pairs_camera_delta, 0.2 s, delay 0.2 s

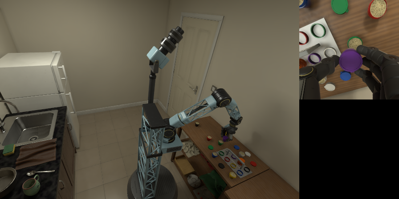R 830 415 1578, -7 84 53, 3 -53 85, 50, tips 0 -34 175, 30 25 177, 0 40 178, -30 25 177. Base. Camera 1261, 7 -85 -53

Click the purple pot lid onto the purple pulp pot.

position x=+41 y=+50 z=-87 rotation rx=-0.2 ry=+1.9 rz=+1.1 grip=-15 thumb thumb_x=+0 thumb_y=+10 thumb_z=-2 index index_x=+0 index_y=-4 index_z=-1 middle middle_x=+0 middle_y=-8 middle_z=-1 ring ring_x=+0 ring_y=-5 ring_z=-1
